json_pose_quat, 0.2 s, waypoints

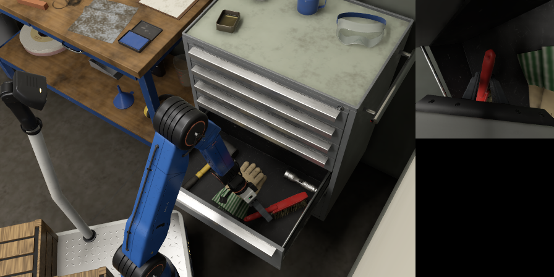R 761 85 415, 48 -46 -75, -23 76 -61, 30. Camera 548 -637 2080, 2 57 -82, 98 -17 -9
{"arm": {"position": [0.761, 0.085, 0.415], "rotation": [0.203, -0.188, 0.915, -0.293], "gripper": 0.030}}

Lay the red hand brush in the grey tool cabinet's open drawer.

{"arm": {"gripper": 0.046}}
